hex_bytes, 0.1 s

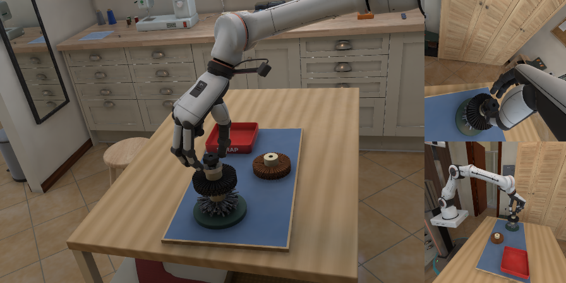R -83 512 834, 1 100 1, -85 1 -53, 48, tips 22 32 177, 34 101 178, 9 101 178, -14 57 91, -30 55 82. Camera 1558, -7 49 87, 99 14 0

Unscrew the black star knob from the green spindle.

800800800800800800A67800800800800800800800800800800800800800800800
